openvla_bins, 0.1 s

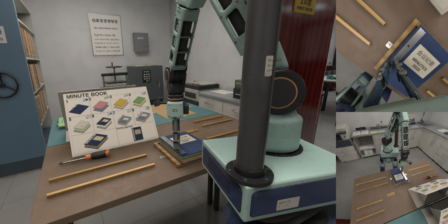R 36 129 796, 3 96 26, 12 -26 96, 19. Base. Camera 411, -3 -96 -27

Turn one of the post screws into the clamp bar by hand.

128 128 128 127 89 117 35 128 128 128
